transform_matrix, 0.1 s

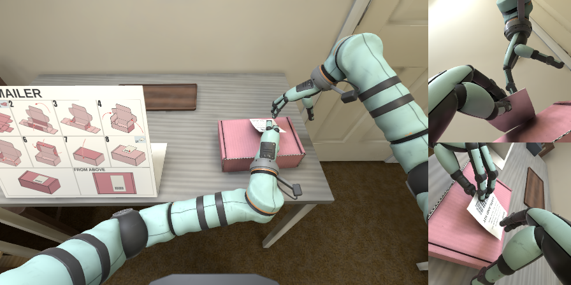R 566 -228 929, -4 -14 -99, 27 95 -14, 81, tips 13 -11 103, 18 89 104, 3 90 105. L 512 -161 925, 84 -28 -47, -49 -4 -87, 0, tips 14 -35 104, 17 -43 105, 4 -45 105. Base. Head 0 43. Camera 156 -2 1334, 61 0 -79, 0 -100 0
right matrix: -0.962 0.270 -0.040 0.566 0.273 0.952 -0.139 -0.228 0.000 -0.144 -0.990 0.929; gripper: 0.081; thumb: 0.013 -0.011 0.103; index: 0.018 0.089 0.104; middle: 0.003 0.090 0.105
left matrix: -0.223 -0.494 0.841 0.512 -0.960 -0.037 -0.277 -0.161 0.167 -0.869 -0.466 0.925; gripper: 0.000; thumb: 0.014 -0.035 0.104; index: 0.017 -0.043 0.105; middle: 0.004 -0.045 0.105
base: 0.000 0.000 0.000
head: -0.002 0.753

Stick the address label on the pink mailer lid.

right matrix: -0.962 0.270 -0.040 0.562 0.273 0.952 -0.136 -0.205 0.002 -0.142 -0.990 0.912; gripper: 0.080; thumb: 0.013 -0.011 0.104; index: 0.018 0.090 0.104
left matrix: -0.223 -0.496 0.839 0.504 -0.960 -0.036 -0.276 -0.162 0.167 -0.867 -0.469 0.909; thumb: 0.016 -0.043 0.101; index: 0.017 -0.036 0.102; middle: 0.004 -0.043 0.104
